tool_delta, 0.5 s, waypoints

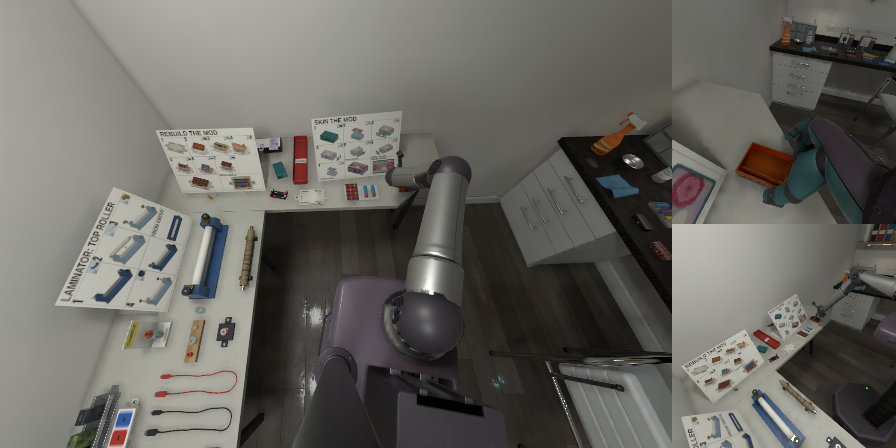R 354 893 689, 1 87 50, 100 0 -3, 56, tips 15 -2 124, 15 95 125, 6 44 75, -10 40 66, -22 39 60. Base. Camera 1771, 0 89 45, 100 0 0

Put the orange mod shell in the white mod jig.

R500501540499500501499t500500500i500500500m500500500r500500500l500500500
